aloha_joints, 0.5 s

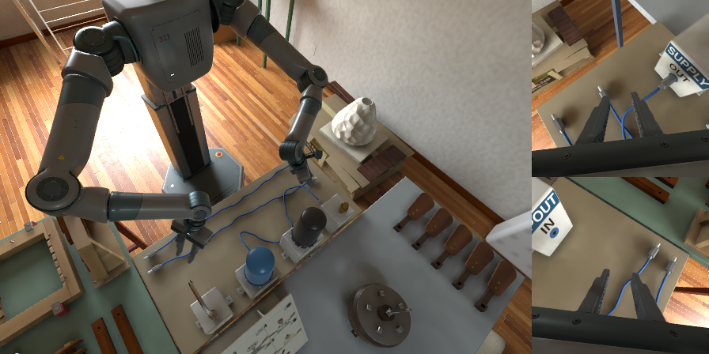R joints 73 48 -102 102 -123 90 134, 576 -405 77, 6 -44 -89, -96 -28 8, 40. L joints 63 22 -84 88 -140 99 119, 679 172 78, 28 39 -88, 81 -59 0, 40. Torso joints 820. Base. Camera 901 -400 1017, -33 40 -85, 70 72 6
[1.100, 0.375, -1.465, 1.528, -2.444, 1.727, 2.081, 0.31, 1.282, 0.841, -1.777, 1.778, -2.154, 1.573, 2.336, 0.31, 0.820, 0.000, 0.000, 0.000]

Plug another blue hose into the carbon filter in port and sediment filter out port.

[1.145, 0.292, -1.581, 1.384, -2.329, 1.809, 2.423, 0.31, 1.219, 0.922, -1.753, 1.749, -2.139, 1.624, 2.633, 0.31, 0.820, 0.000, 0.000, 0.001]
